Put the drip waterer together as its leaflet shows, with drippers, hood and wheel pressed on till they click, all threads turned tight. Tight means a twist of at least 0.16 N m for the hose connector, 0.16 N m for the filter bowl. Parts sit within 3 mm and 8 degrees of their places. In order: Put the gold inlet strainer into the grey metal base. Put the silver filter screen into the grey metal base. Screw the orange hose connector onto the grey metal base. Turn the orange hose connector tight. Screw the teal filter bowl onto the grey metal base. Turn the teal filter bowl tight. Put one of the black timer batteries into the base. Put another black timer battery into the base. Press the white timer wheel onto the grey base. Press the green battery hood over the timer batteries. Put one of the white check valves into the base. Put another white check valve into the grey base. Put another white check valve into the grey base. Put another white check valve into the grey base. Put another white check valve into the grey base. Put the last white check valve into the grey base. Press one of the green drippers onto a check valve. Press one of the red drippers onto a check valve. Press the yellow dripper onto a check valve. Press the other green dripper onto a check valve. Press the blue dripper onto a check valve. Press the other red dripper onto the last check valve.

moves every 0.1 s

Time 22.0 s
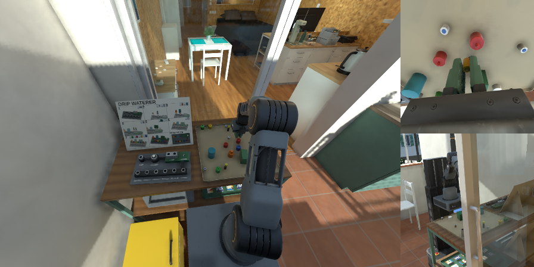C547 R554654388501600500600499506012e544557318 E493547

R433497485
R432498485
R433498486
R433498486
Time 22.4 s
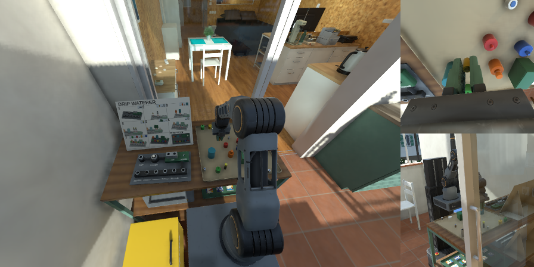C547 R525652382501600500600499506012e532553313 E493547

R433497486
R432497485500500501500
R431498486
R431498486
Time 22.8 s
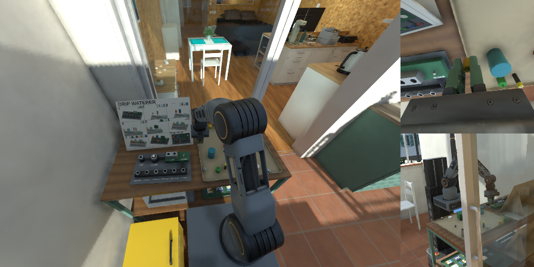C547 R500651377501600500600499506012e520552310 E493547

R431498486
R432498485
R433498485
R433499486
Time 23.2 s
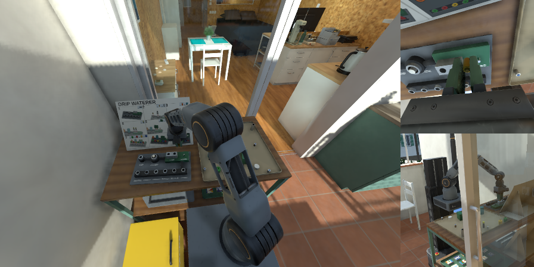C547 R467650370501600500600499506012e507556309 E493547

R432500486
R431501486
R432502486
R438504487500501501500
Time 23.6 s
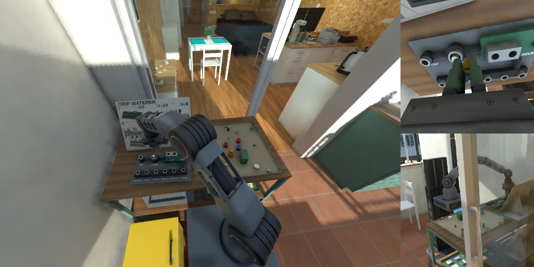C547 R441650365501600500600499506012e493566309 E493547

R445505489
R457507491500500501500
R468509493
R480509496
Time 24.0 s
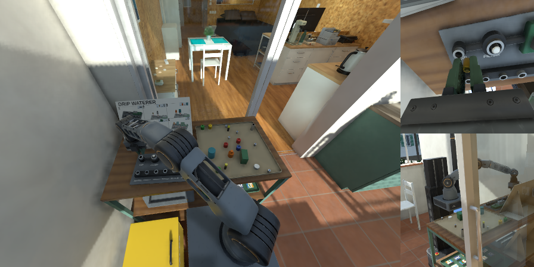C547 R418653360500600500600500506012e482579309 E493547

R489509499
R496506500
R499502500
hold
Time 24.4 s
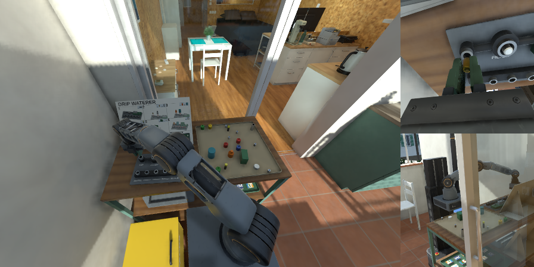C547 R415656359500600500600500506012e480582309 E493547

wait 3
R500501500
R500504499499500500500
R500505499
R500505499499500500500
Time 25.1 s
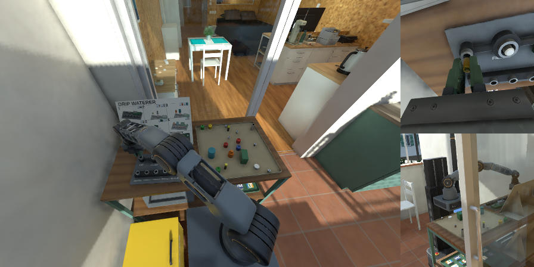C547 R415657359500600499600500506012e480583309 E493547

R500505499499500500500
R500506499499500500500
R500506500
R500505500
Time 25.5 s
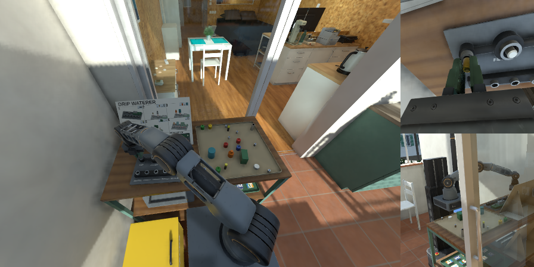C547 R415660359500600498600500506012e479584310 E493547

R500505500
R500506500
R500506500
R500505500
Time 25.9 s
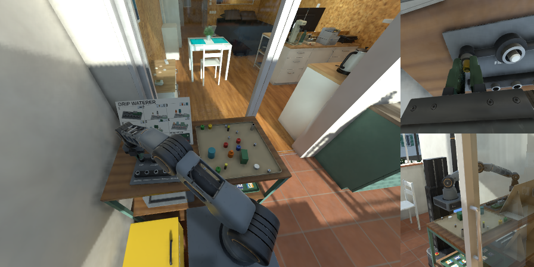C547 R415662359500600498600500506012e479586310 E493547

R500505500
R500505500
hold
R500500500
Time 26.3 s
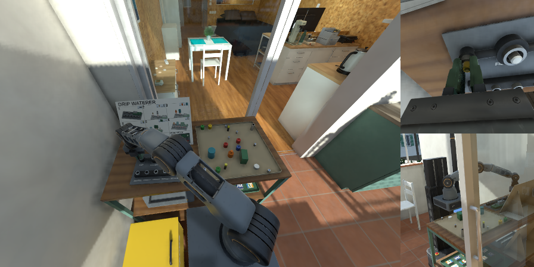C547 R415663359500600498600500506012e478586310 E493547

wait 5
R500500500500500500522
hold
hold
hold
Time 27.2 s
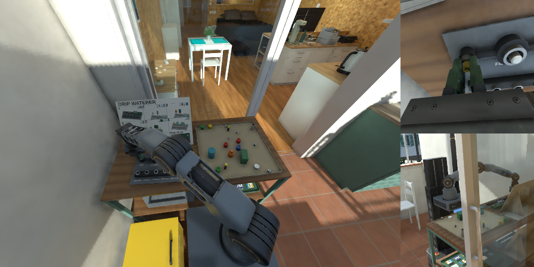C547 R415663359500600498600500506015e479586310 E493547

hold
hold
hold
R501500500
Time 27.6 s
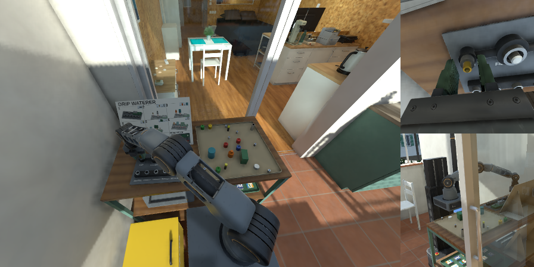C547 R415663359500600498600500506034e479586310 E493547

R501497500
R502488501
R509479502
R524475507
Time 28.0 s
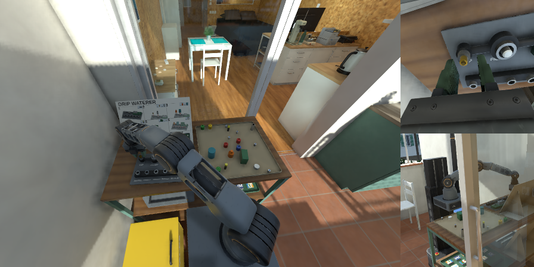C547 R418657359500600498600500506034e480582310 E493547

R540476512
R553482516501501500500
R562488518
R565493519501501499500
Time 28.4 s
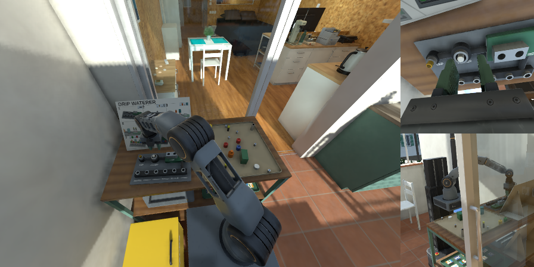C547 R442650366499600499600501505034e493566310 E493547

R564496519501501499500
R565498520
R565500520502500500500
R564501520
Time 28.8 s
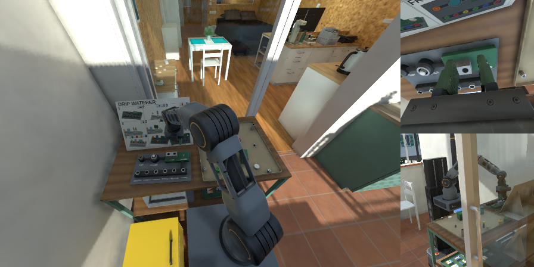C547 R466649373499600501600501504034e507557310 E493547

R563501520501501499500
R564501521501501499500
R564501521502501499500
R565501522
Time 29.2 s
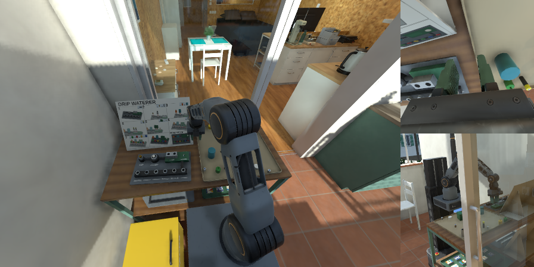C547 R494650382500600503600500503034e519554313 E493547

R563500523501501500500
R564500524501501500500
R564500524502500499500
R562501524502500499500
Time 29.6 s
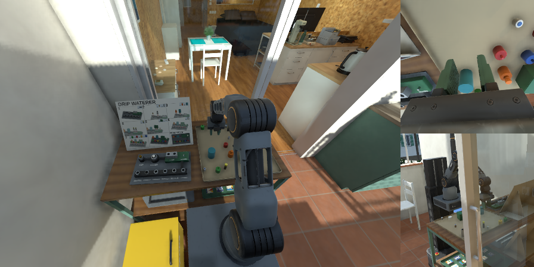C547 R526650393500600506600500502034e531555317 E493547

R561501525
R563501526501501500500
R564501526502501500500
R563501526502501499500
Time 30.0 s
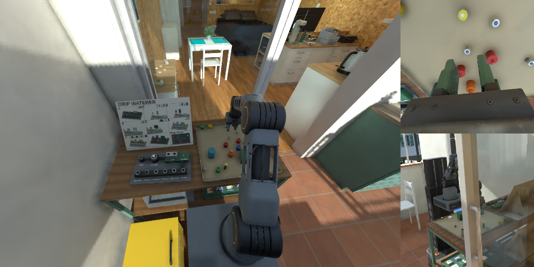C547 R553650403499600507600501501034e542561323 E493547

R561501526
R562502527501501499500
R560503526502501500500
R553504523
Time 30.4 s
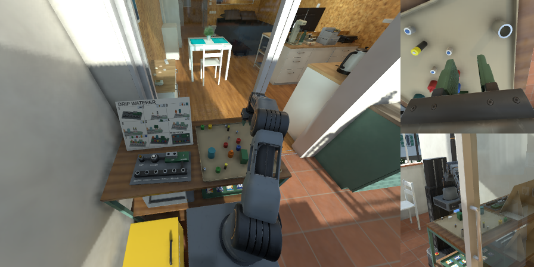C547 R579651414499600509600501500034e554574331 E493547

R542505518
R532506514501501499500
R523506511
R513505507
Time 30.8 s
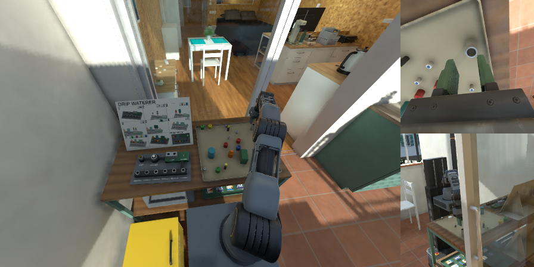C547 R591653419500600510600500500034e562589336 E493547

R507504503
R502502501
hold
hold
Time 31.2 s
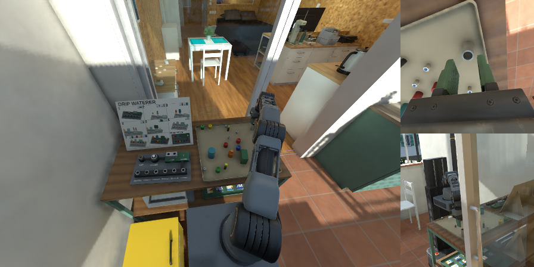C547 R593654420500600510600500499034e563592336 E493547

hold
hold
R500505501
R501510503
R501516503
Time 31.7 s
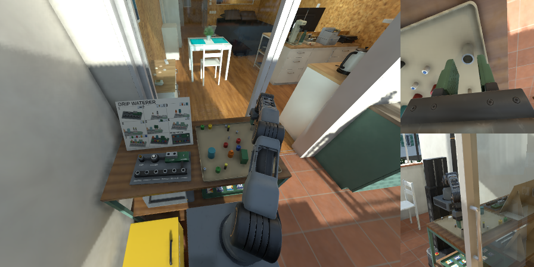C547 R594657420500600510600500499034e563594337 E493547

R501519502
R501518501
R501516501501500500500
R500511501
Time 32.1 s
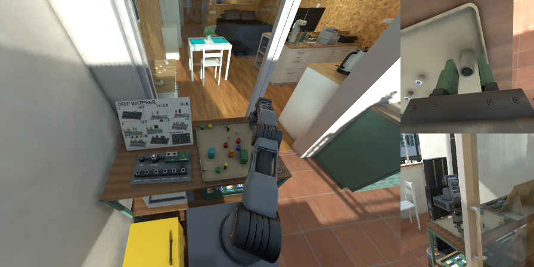C547 R594665421500599510600500499034e564598338 E493547

R500507500
hold
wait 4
R500500500500500500466
hold
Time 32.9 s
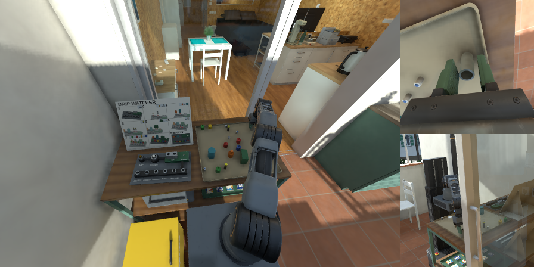C547 R594666421500599511600500499034e564599338 E493547

hold
hold
hold
hold
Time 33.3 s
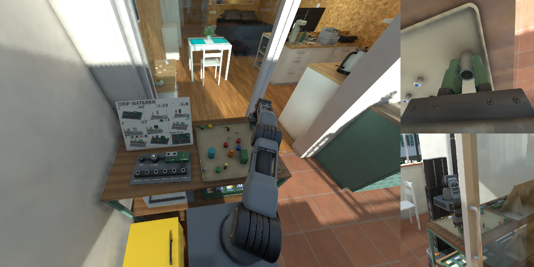C547 R594666421500599511600500499022e564599338 E493547

hold
hold
R498495499
R496486498
R486479494
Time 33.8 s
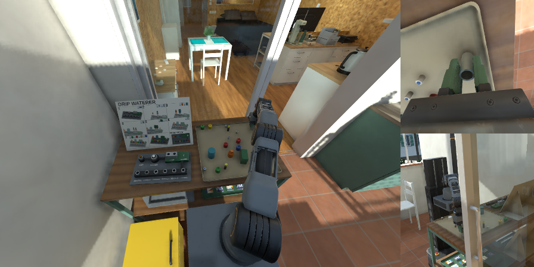C547 R593664421500599511600500499022e563596337 E493547

R470478486
R455481479500499500500
R446485475
R441489473
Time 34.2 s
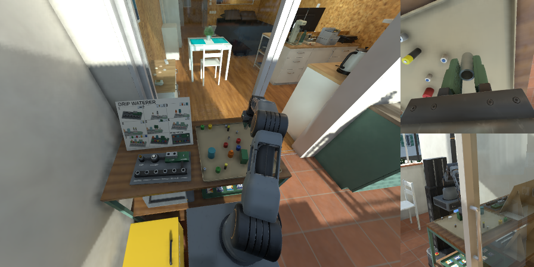C547 R579656414500599511600500500022e554574331 E493547

R440492472
R440494472499499501500
R439496472
R439496472
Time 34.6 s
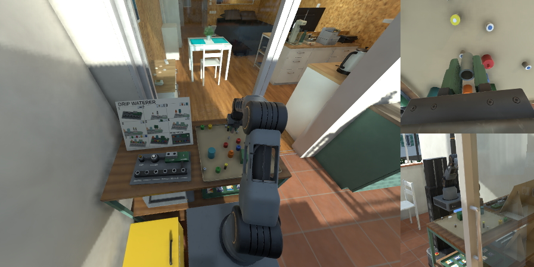C547 R553652402500599511600500501022e542560322 E493547

R439496473499499500500
R439496474
R438496475500499501500
R438496475
